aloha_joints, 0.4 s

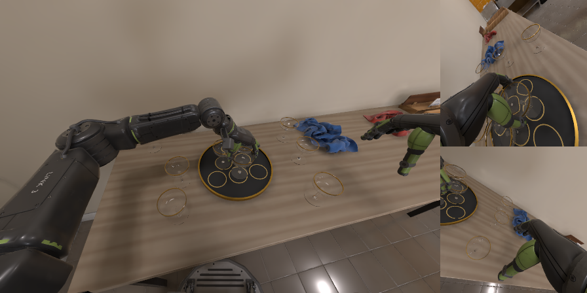R joints 58 104 -35 122 -85 71 -156, 361 -416 269, 0 0 -100, 100 1 0, 96, tips 15 -12 123, 21 106 124, 4 106 125, -13 107 122, -28 104 102. L joints 84 19 -83 93 85 -58 -1, 462 -79 132, 1 0 -100, -27 96 0, 77, tips 16 -2 124, 24 -95 126, 6 -94 126, -10 -43 56, -22 -42 51. Torso joints 374. Base. Head 0 45. Camera 103 -1 546, 70 0 -71, 0 -100 0
[1.470, 0.326, -1.455, 1.626, 1.478, -1.012, -0.013, 0.81, 0.016, -0.002, 0.124, 0.024, -0.095, 0.126, 0.006, -0.094, 0.126, -0.010, -0.043, 0.056, -0.022, -0.042, 0.051, 1.004, 1.824, -0.612, 2.137, -1.491, 1.238, -2.715, 1.00, 0.015, -0.012, 0.123, 0.021, 0.106, 0.124, 0.004, 0.106, 0.125, -0.013, 0.107, 0.122, -0.028, 0.104, 0.102, 0.374, 0.000, 0.000, 0.000, 0.005, 0.787]

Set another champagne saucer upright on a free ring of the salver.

[1.458, 0.329, -1.474, 1.627, 1.464, -0.989, -0.017, 0.66, 0.017, -0.017, 0.124, 0.023, -0.087, 0.127, 0.006, -0.088, 0.125, -0.010, -0.042, 0.057, -0.021, -0.041, 0.052, 1.004, 1.824, -0.613, 2.137, -1.491, 1.238, -2.716, 1.00, 0.015, -0.012, 0.123, 0.021, 0.106, 0.124, 0.004, 0.106, 0.125, -0.013, 0.107, 0.122, -0.028, 0.104, 0.102, 0.375, 0.000, 0.000, 0.000, 0.004, 0.787]
